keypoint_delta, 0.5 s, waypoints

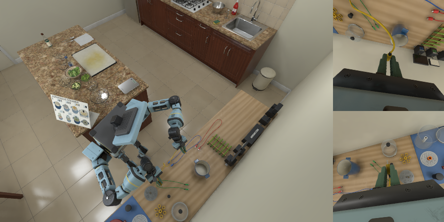R -70 1285 173, 41 79 -45, -74 0 -67, 11. L 118 1286 408, 39 81 -43, 74 0 67, 11. Base. Camera 1643, -2 85 52, 100 2 0

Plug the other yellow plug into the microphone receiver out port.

R500500500492500493508500507 L500500500492500493508500507 B502506500
